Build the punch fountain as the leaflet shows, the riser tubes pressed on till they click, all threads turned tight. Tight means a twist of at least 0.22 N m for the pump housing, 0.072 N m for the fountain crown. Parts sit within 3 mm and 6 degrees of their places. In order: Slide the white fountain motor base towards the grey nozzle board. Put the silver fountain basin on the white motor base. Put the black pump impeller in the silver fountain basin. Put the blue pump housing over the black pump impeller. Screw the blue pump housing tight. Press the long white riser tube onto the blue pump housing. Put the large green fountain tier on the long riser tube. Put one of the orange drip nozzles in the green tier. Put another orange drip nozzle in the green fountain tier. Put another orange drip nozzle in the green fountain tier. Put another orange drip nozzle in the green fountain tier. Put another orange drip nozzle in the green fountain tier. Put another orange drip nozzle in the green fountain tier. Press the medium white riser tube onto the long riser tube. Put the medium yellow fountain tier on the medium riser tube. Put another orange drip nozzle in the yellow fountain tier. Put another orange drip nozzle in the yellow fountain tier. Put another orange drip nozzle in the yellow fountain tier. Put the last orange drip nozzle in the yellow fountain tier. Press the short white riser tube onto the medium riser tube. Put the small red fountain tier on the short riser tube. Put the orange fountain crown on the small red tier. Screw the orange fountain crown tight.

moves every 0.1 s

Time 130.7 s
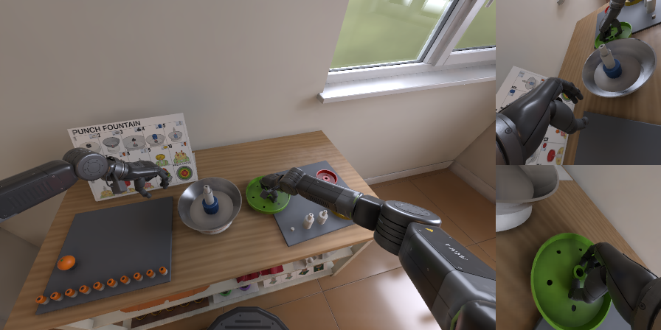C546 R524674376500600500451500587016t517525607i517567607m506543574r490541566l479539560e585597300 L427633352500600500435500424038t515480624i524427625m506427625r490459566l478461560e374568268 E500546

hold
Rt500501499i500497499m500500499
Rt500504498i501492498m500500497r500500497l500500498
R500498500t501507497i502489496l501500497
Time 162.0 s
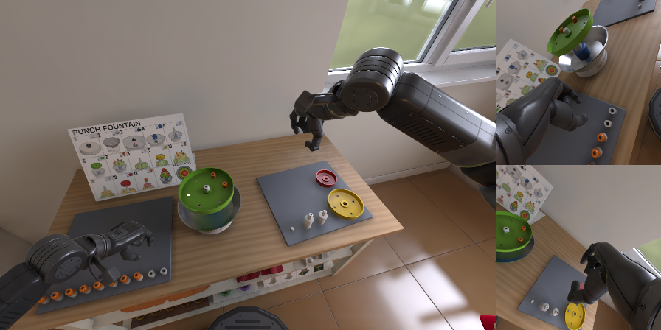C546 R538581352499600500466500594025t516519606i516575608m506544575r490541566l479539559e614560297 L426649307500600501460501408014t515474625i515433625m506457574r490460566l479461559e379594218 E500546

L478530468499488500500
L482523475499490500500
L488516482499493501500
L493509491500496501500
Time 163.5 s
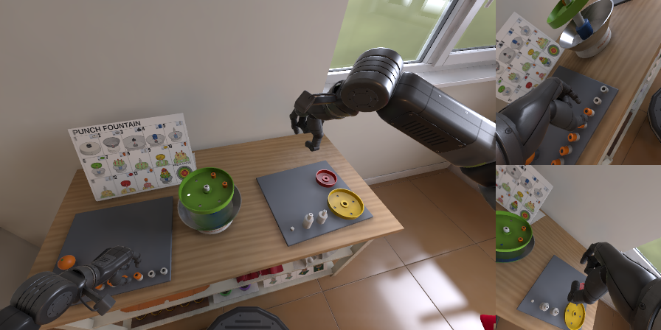C545 R538581352500600500466500594025t516519606i516575608m506544575r490541566l479539559e613560298 L419658297500600500473501404014t515474625i515433625m506457574r490460566l479461559e387595202 E500546

L501507501
L500514501
L500515500499500500500
L500512500
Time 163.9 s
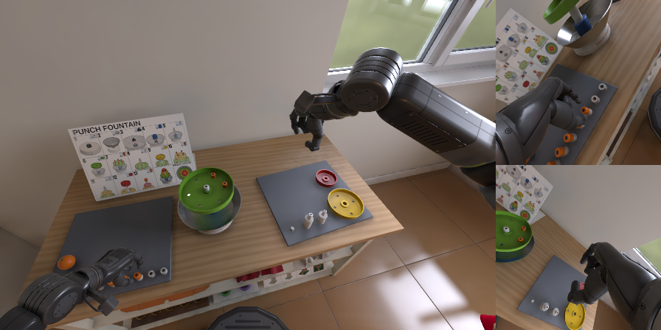C545 R538581352500600500466500594025t516519606i516575608m506544575r490541566l479539559e613560298 L419663297500600500473500404014t515474625i515433625m506457574r490460566l479461559e388596202 E500546

L500509500
L500506500t500496500i500502500
L501504500t500493500i500504500
L501502501i500505500
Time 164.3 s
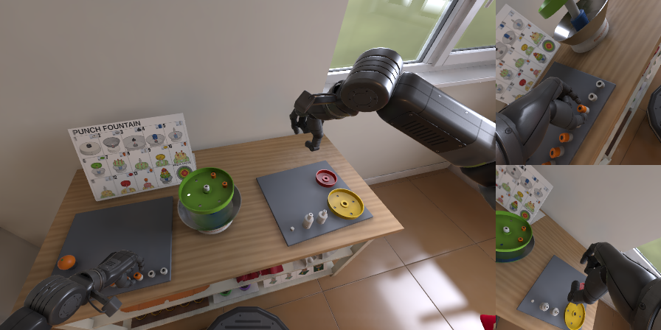C545 R538581352500600500466500594025t516519606i516575608m506544575r490541566l479539559e613560298 L419666297500600500473500404010t515470625i515434625m506457574r490460566l479461559e389598203 E500546

Lt500494500i500505500
Lt500495500i500505500
Lt499500499i500505500
Lt500496498i500502499
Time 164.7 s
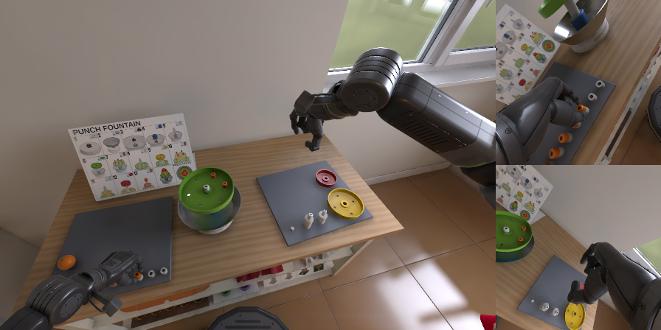C545 R538581352500600500466500594025t516519606i516575608m506544575r490541566l479539559e613560298 L419666297500600500473500404005t515467625i515438626m506457574r490460566l479461559e389598203 E500546

L500498500t500491497i501506498m500500499r500500499l500500499
L501490500t501488497i501508497m500500497r500500497l501500497
L504479502
L513471510500501501500t501491498m500500497r500500497l501499497
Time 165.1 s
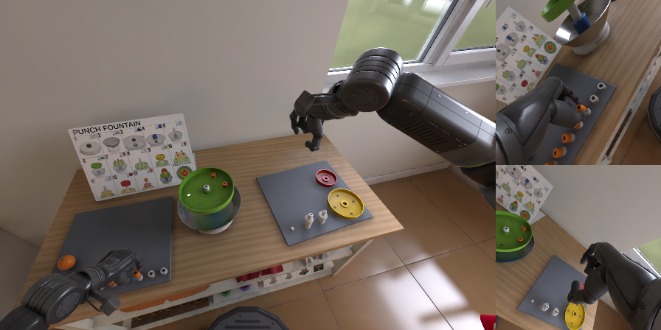C545 R538581352500600500466500594025t516519606i516575608m506544575r490541566l479539559e614560298 L419662297500600500473500404003t515466624i515439625m506456572r490460563l479461557e388597202 E500546

L522467518500502501500m500500497r500500497l501500498
L530466524500502500500m500500497l500500498
L534466527500502500500m500500497r500500497l500500498
L535466528500502500500
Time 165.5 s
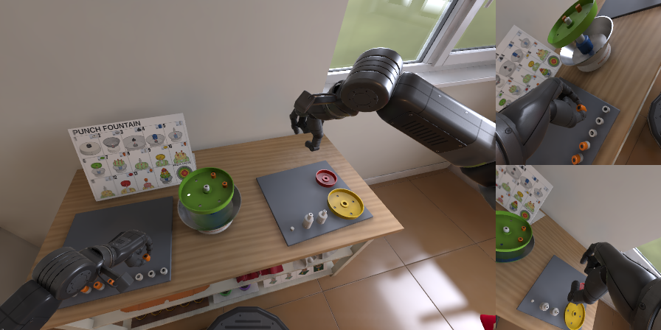C545 R538581352500600500466500594025t516519606i516575608m506544575r490541566l479539559e613560298 L430649306500600500471500404003t515466625i515439625m506456568r490460560l479460554e387603214 E500546

L535466528500502500500m500500497r500499497l500499498
L536466527500503499500
L536466528
L535466528500502500500m500500497r500499498l500499498
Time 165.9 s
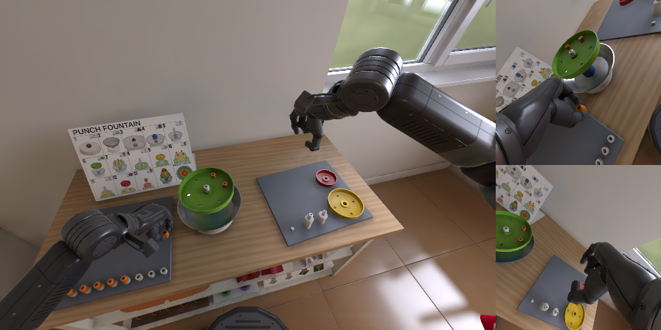C546 R538581352500600500466500594025t516519606i516575608m506544575r490541566l479539559e613560297 L445635318500600500468500405003t515466625i515439625m506456566r490459558l479459552e391611237 E500546

L535467528500502500500
L537470529500503500500
L540475531500503500500m500499499r499498499
L542483532500503500500
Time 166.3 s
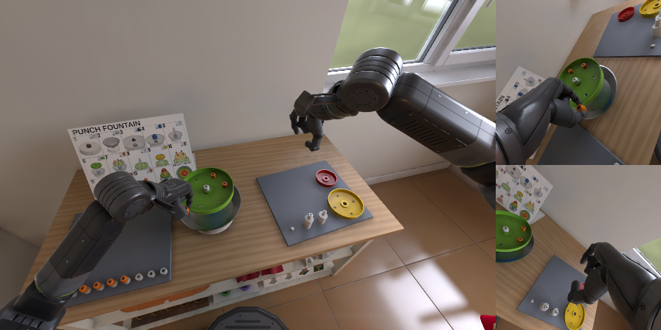C546 R538581352500600500466500594025t516519606i516575608m506544575r490541566l479539559e613560297 L460623330499600499464499407004t515466625i515439625m506456563r490458556l478459551e403616263 E500546

L542492532501502499500
L538503529501502499500
L533511525501502500500
L520515515
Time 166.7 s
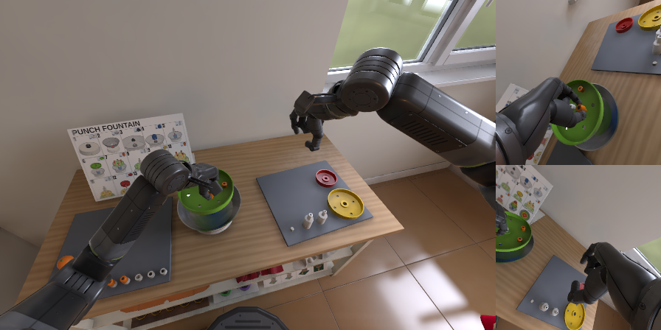C546 R538581352500600500466500594025t516519606i516575608m506544575r490541566l479539559e613560297 L476623343499600499461499408004t515466625i515439625m506455563r490457556l478459551e417616277 E500546

L508515506
L501510500501500499500
L499504499
hold
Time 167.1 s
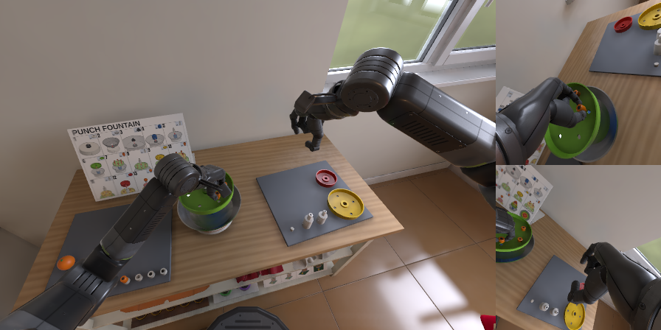C546 R538581352499600500466500594025t516519606i516575608m506544575r490541566l479539559e613560297 L479628344500600500461500408004t515466625i515439625m506455563r490457556l478459551e418617276 E500546

hold
hold
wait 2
L498499497
hold
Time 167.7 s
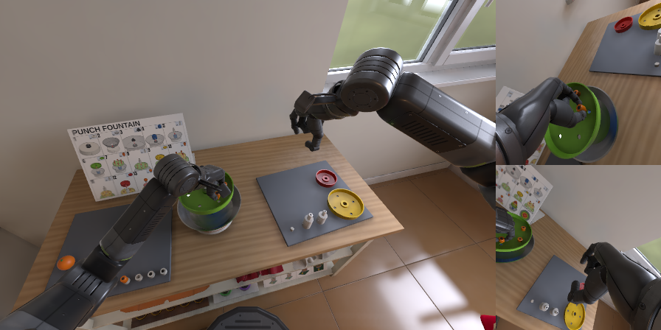C546 R538581352499600500466500594025t516519606i516575608m506544575r490541566l479539559e613560297 L479628344500600500461500408004t515466625i515439625m506455563r490457556l478459551e418617276 E500546

hold
hold
L500499499
L501500497
L502501496
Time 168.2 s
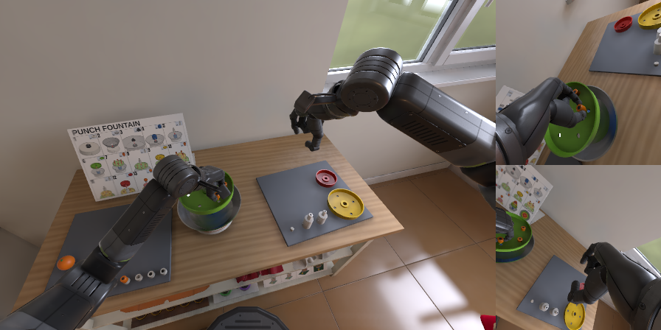C546 R538581352499600500466500594025t516519606i516575608m506544575r490541566l479539559e613560297 L479628344500600500461500408004t515466625i515439625m506455563r490457556l478459551e418618276 E500546

L502501495
L501502496
L500503497
L500505499
